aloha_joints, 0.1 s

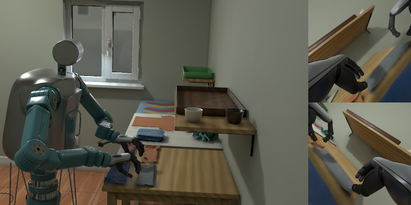R joints 21 65 -51 129 -31 -36 84, 476 -202 58, 54 21 -81, 76 29 58, 19, tips 15 30 124, 21 63 125, 4 64 125. L joints 43 31 -80 123 -33 -72 77, 474 28 56, 57 -15 -81, -78 21 -59, 19, tips 15 -30 124, 21 -63 125, 4 -64 125. Torso joints 226. Base. Camera 614 -1772 710, -4 98 -21, 100 4 4
[0.758, 0.536, -1.397, 2.147, -0.575, -1.264, 1.344, 0.20, 0.015, -0.030, 0.124, 0.021, -0.063, 0.125, 0.004, -0.064, 0.125, 0.368, 1.128, -0.891, 2.256, -0.537, -0.632, 1.474, 0.19, 0.015, 0.030, 0.124, 0.021, 0.063, 0.125, 0.004, 0.064, 0.125, 0.226, 0.000, 0.000, 0.000]

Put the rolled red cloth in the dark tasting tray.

[0.607, 0.499, -1.240, 2.128, -0.587, -1.175, 1.226, 0.20, 0.015, -0.030, 0.124, 0.021, -0.064, 0.125, 0.004, -0.064, 0.125, 0.257, 1.069, -0.760, 2.234, -0.478, -0.586, 1.362, 0.19, 0.015, 0.030, 0.124, 0.021, 0.063, 0.125, 0.004, 0.064, 0.125, 0.243, 0.000, 0.000, 0.000]
